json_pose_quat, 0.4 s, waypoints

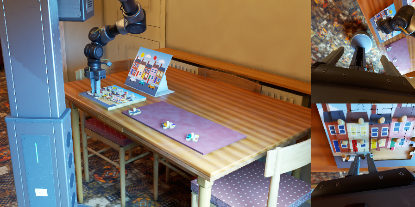R 421 -105 817, 0 0 -100, -58 -81 0, 22. L 316 28 1257, 0 0 -100, 0 -100 0, 110. Base. Camera -1392 -494 1420, 94 4 -34, 5 -100 1
{"right": {"position": [0.421, -0.105, 0.817], "rotation": [0.001, 0.952, -0.307, 0.002], "gripper": 0.022}, "left": {"position": [0.316, 0.028, 1.257], "rotation": [0.000, 1.000, 0.000, 0.000], "gripper": 0.110}, "base": [0.000, 0.000, 0.000]}

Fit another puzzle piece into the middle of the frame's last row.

{"right": {"position": [0.400, -0.143, 0.840], "rotation": [0.001, 0.951, -0.308, 0.001]}, "left": {"position": [0.316, 0.027, 1.257]}}
